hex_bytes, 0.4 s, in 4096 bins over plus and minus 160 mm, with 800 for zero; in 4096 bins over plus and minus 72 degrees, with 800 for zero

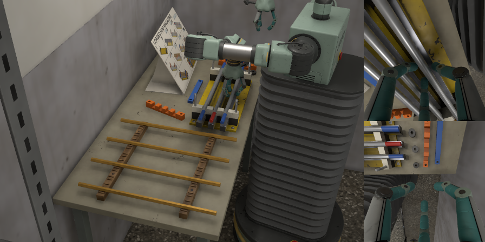R 390 885 2013, 0 100 0, 73 0 68, 46, tips 0 -31 147, 27 16 146, -27 16 147. L 222 1069 1708, 1 100 2, 96 0 -28, 34, tips 0 26 147, 21 -12 147, -21 -12 147. Base. Camera 1119, 0 58 81, 100 0 0

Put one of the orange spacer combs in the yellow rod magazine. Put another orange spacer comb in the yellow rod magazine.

8977B08E680080FA05A558007F380080C8068007F38068007F47D05D68038077CEA6380085E7FC8617CE7FE7AA7C87FB800800800
